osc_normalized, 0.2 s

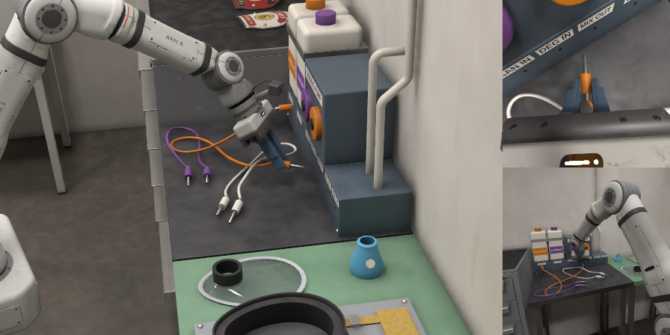R 698 -112 856, 37 -38 -85, -71 -70 1, 14. Base. Camera 9 -1464 1677, 37 80 -48, 90 -44 -4

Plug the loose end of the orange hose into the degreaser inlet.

[0.011, 0.013, 0.006, 0.000, 0.002, 0.338, 0.99, 0.000, 0.000, 0.000]
